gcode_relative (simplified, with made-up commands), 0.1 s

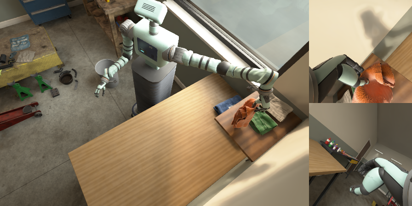R 485 -163 173, 57 26 -78, 81 0 59, 42, tips 13 12 105, 18 67 105, 4 67 105. L 101 806 537, -4 -10 -99, -38 -92 10, 7, tips 13 -24 106, 18 -51 108, 4 -38 97. Base. Camera 788 598 1342, -39 -28 -88, -61 79 3

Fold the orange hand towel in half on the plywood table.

T1 G91 G1 X0.0 Y0.0 Z0.0 A0.0 B0.0 C0.0 S42.6
T2 G91 G1 X0.0 Y0.0 Z0.0 A0.0 B0.0 C0.0 S0.0
